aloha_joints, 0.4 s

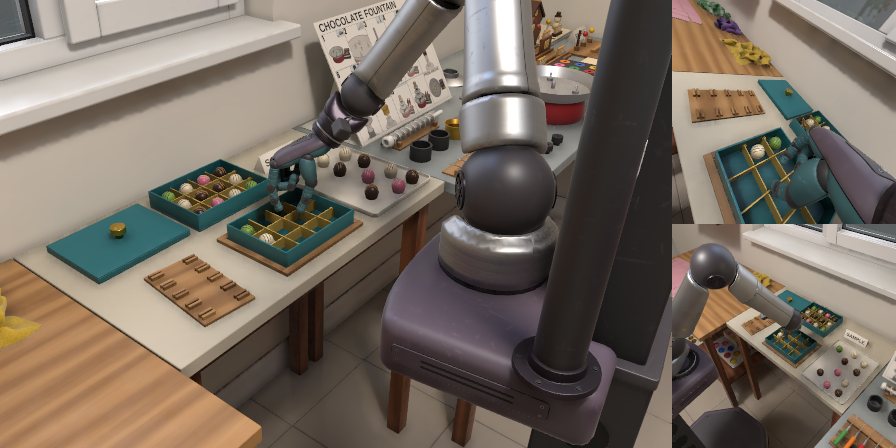R joints 59 42 27 109 46 31 -102, 473 -148 829, -4 17 -98, 90 43 4, 12, tips 15 28 125, 16 66 126, 7 44 69, -10 41 63, -22 41 56. Torso joints 632. Camera -114 718 1430, 42 -74 -52, -86 -50 2
[1.029, 0.731, 0.473, 1.903, 0.806, 0.534, -1.781, 0.13, 0.015, 0.028, 0.125, 0.016, 0.066, 0.126, 0.007, 0.044, 0.069, -0.010, 0.041, 0.063, -0.022, 0.041, 0.056, 0.632]

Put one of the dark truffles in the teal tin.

[1.155, 0.771, 0.364, 1.783, 0.769, 0.639, -1.731, 0.13, 0.015, 0.027, 0.124, 0.015, 0.066, 0.126, 0.006, 0.044, 0.072, -0.010, 0.041, 0.065, -0.022, 0.040, 0.058, 0.632]
